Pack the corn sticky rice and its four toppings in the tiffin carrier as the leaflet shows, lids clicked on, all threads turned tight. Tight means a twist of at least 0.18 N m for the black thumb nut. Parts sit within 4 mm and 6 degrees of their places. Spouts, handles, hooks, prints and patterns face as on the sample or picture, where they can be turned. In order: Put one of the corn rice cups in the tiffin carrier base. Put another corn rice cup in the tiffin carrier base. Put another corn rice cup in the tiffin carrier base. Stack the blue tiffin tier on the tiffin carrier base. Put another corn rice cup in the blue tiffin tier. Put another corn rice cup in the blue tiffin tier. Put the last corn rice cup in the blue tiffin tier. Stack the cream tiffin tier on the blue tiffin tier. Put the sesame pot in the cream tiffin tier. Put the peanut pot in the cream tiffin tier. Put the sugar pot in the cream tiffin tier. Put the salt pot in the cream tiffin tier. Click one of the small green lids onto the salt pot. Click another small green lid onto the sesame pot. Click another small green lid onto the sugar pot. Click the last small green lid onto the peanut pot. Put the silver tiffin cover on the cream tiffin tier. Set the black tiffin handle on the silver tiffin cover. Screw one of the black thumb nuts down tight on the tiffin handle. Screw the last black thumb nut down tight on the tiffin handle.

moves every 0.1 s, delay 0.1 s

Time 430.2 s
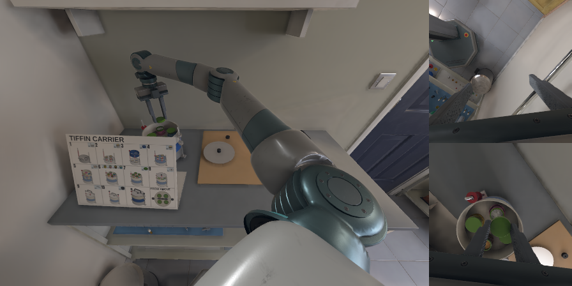C542 R428602408500600500577500564045e507545375 L375570157500600500429500430128e427520092 E455541

R494499500
hold
hold
hold
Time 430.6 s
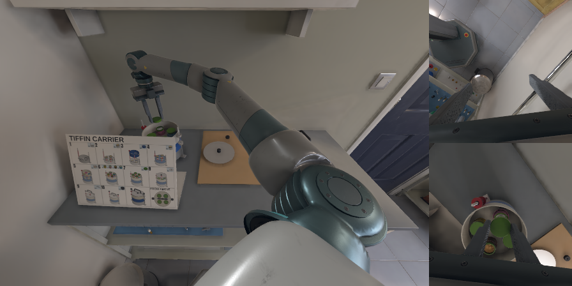C542 R425602408500600500577500564045e502545374 L375570157500600500429500430128e426520092 E455541

hold
hold
R502499500
R503499501
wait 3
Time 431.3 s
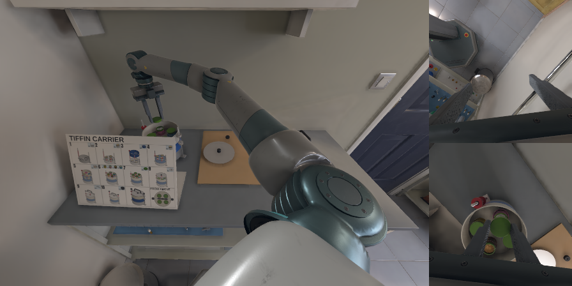C542 R425602409500600500577500564045e502545374 L375570157500600500429500430128e426520092 E455541

hold
R502505499
R502511499
R502522499
R502529500
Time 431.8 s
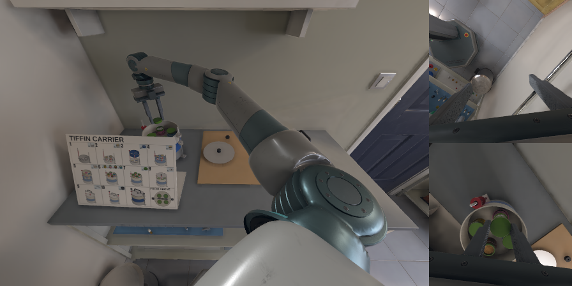C542 R425604409500600500577500564045e503546374 L375570157500600500429500430128e426520092 E455541

R502530500
R502527500
R502522500
R502521500
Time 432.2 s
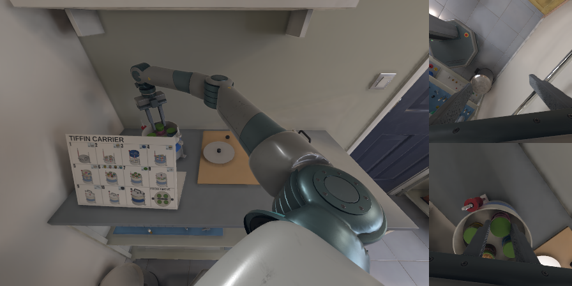C542 R425613408500600500577500564045e503551375 L375570157500600500429500430128e426520092 E455541

R502519500
R502519500
R502519500
hold
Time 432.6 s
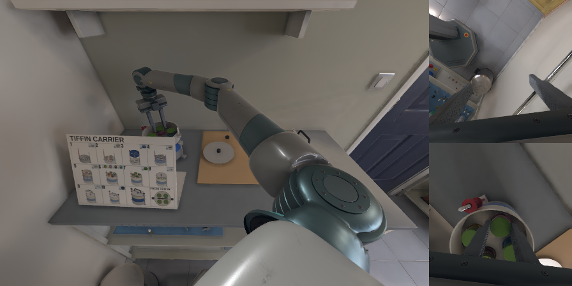C542 R425616409499600501577500564045e503553376 L375570158500600500429500430128e426520093 E455541

R501515500
R501511500
R501504500
R501496500
